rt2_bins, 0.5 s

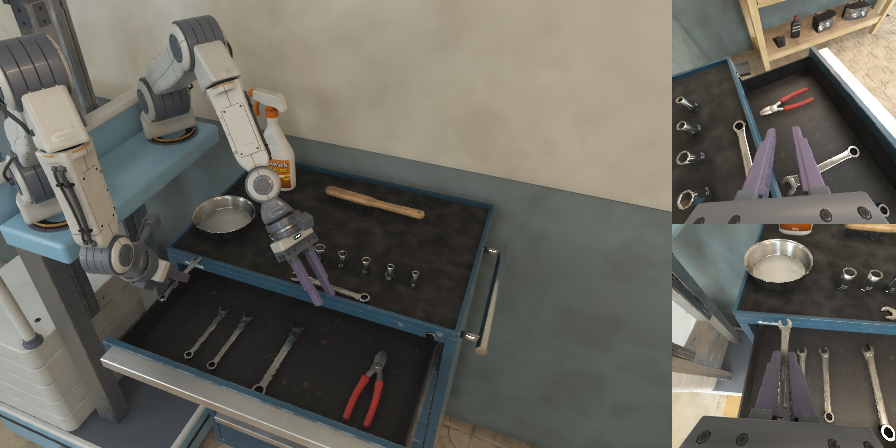R 522 -157 1001, -4 63 -77, 100 1 -4, 9. L 826 -108 1016, 59 -23 -77, -35 -94 1, 23. Camera 1115 -755 1742, -30 73 -61, 93 38 0

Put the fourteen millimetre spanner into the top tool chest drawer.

0 123 126 63 125 134 124 255 119 161 120 132 135 164 182
